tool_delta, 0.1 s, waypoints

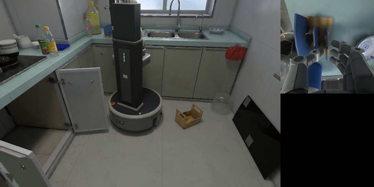R -305 293 2042, 1 100 5, 17 -5 98, 21, tips 0 -23 175, 30 21 178, 0 21 178, -30 20 178. Base. Camera 1253, 0 54 84, 100 0 0

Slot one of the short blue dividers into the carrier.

R501499512500500501500 B500500500
